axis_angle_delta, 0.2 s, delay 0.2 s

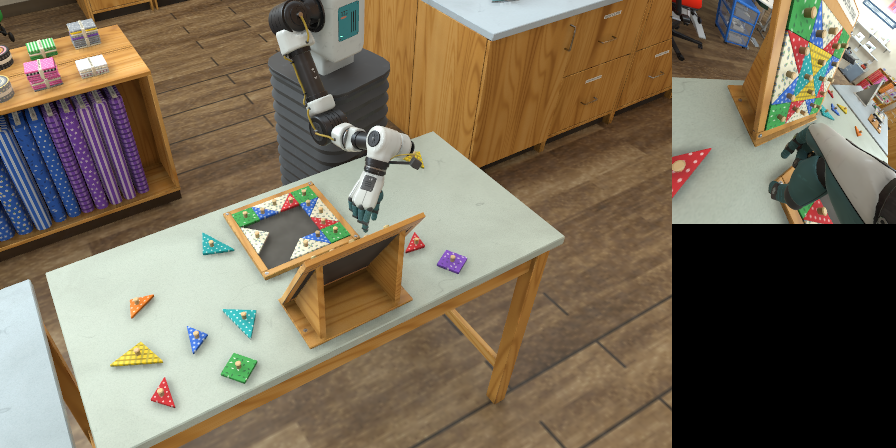R 532 -359 81, -1 0 -100, 35 -94 0, 23, tips 15 21 125, 15 73 126, 6 43 74, -10 40 66, -22 39 59. Base. Camera 1375 -1219 1182, -55 48 -68, 67 74 -2

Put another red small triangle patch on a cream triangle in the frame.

position: 7.1 6.3 -0.8; rotation: 0.03 -0.02 1.00 14.1; gripper: 2.3; thumb: 0.0 0.0 0.0; index: 0.0 0.0 0.0; middle: 0.0 0.0 0.0; ring: 0.0 0.0 0.0; little: 0.0 0.0 0.0
base: 0.0 0.0 0.0
